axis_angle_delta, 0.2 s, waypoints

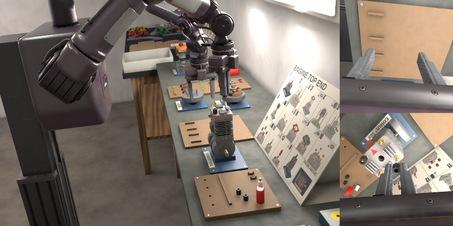R 497 28 222, 0 -1 -100, 59 80 -1, 11. L 454 256 128, 0 0 -100, 100 1 0, 69. Base. Camera 278 -1108 630, 3 93 -38, 99 -8 -11

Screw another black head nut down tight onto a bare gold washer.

right position: 0.1 0.2 -1.2; rotation: 0.31 -0.21 0.93 1.6; gripper: 0.1
left position: 0.0 -0.1 0.0; rotation: 0.66 0.08 -0.74 0.2
base: 0.0 0.0 0.0
